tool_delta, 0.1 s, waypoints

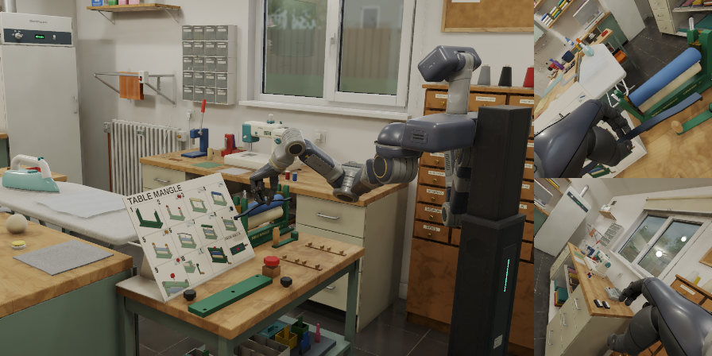R 614 365 2183, -20 81 55, -27 -59 76, 56, tips 15 11 125, 23 82 126, 7 82 125, -10 40 66, -22 39 60. L 5 457 1677, 0 100 -1, 80 0 -60, 8, tips 15 -36 123, 24 -59 125, 7 -59 125, -10 -42 57, -22 -41 51. Base. Camera 644, 1 22 98, 100 -3 0

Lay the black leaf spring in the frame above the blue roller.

R500500500500500500500t500500500i500500500r500500500l501500500 L560480460500501503492t501488496i499506498m499506497r500499499l501500501 B500501500
